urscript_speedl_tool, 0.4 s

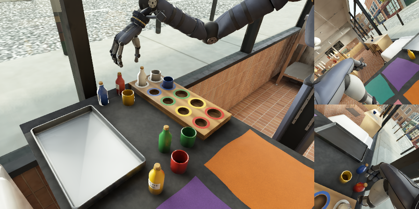R -98 325 704, 1 100 0, -80 0 -60, 55, tips 15 12 125, 21 82 126, 4 82 126, -13 83 122, -28 85 109. L 426 157 180, -37 91 -20, 79 42 44, 96, tips 15 12 123, 21 -106 124, 4 -106 125, -13 -107 122, -28 -104 102. Base. Camera 479, 3 60 80, 100 -4 0

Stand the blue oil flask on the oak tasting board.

speedl(in_tool([0.008, 0.198, 0.001, 0.00, 0.00, 0.00]), a=5) # right
rq_move(78) # right
set_thumb([0.000, -0.012, 0.000]) # right
set_index([0.000, 0.015, 0.000]) # right
set_middle([0.000, 0.013, 0.000]) # right
set_ring([0.000, 0.013, 0.000]) # right
set_little([0.001, 0.013, -0.003]) # right
speedl(in_tool([0.000, 0.000, 0.000, 0.00, 0.00, 0.00]), a=5) # left
rq_move(0) # left
set_thumb([0.000, 0.000, 0.000]) # left
set_index([0.000, 0.000, 0.000]) # left
set_middle([0.000, 0.000, 0.000]) # left
set_ring([0.000, 0.000, 0.000]) # left
set_little([0.000, 0.000, 0.000]) # left
set_base([0.000, 0.000, 0.000])
